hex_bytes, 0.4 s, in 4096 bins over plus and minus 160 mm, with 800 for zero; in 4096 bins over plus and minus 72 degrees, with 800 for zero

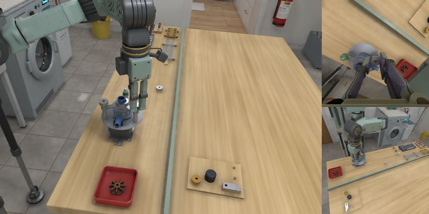R -44 424 577, 0 100 0, 43 0 -90, 23. Camera 1413, 4 60 80, 100 -6 0

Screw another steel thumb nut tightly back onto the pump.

7FB7FB8017FE801D9EFF9
